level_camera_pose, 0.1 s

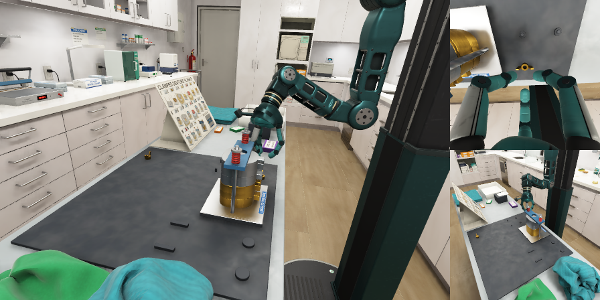R 140 304 741, 0 100 -3, 73 2 68, 34, tips 0 -25 152, 22 13 153, -22 13 153. Base. Camera 1287, 2 38 93, 100 -5 0
R535576435500600497573502568034t500500500i500500500m500500500 B500500500

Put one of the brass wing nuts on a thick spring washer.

R536584434500600499569501572034i499500500m501500500
